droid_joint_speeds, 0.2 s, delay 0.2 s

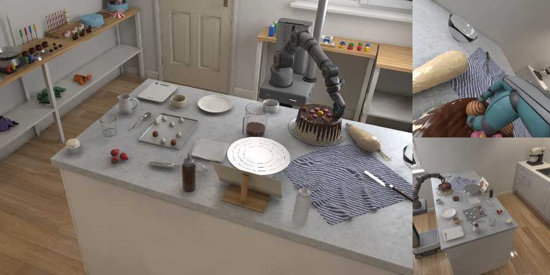R joints -34 34 8 74 -6 35 2, 499 388 133, 0 0 -100, 75 66 0, 15, tips 13 20 104, 13 57 106, 6 38 54. Torso joints 576. Base. Camera 2321 446 1162, -76 -32 -57, -39 92 1

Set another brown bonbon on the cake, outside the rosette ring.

[0.05, -0.10, 0.03, -0.14, 0.04, 0.24, -0.06, 0.75, 0.000, -0.013, 0.000, 0.000, 0.013, 0.000, 0.000, 0.000, 0.000, 0.000, 0.000, 0.000, 0.00]
